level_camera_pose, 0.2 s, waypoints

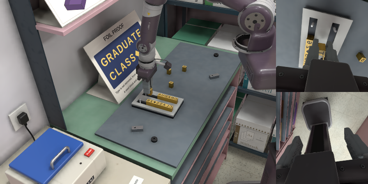R 642 630 1118, 0 100 0, 100 0 -2, 94. L -13 834 1089, -1 100 0, 43 1 90, 17. Base. Camera 1783, -4 61 79, 100 7 0
R660658529500600500600500498094 L497709522499600500543501590017 B500500500

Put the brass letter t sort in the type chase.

L502710526499600500546500589000
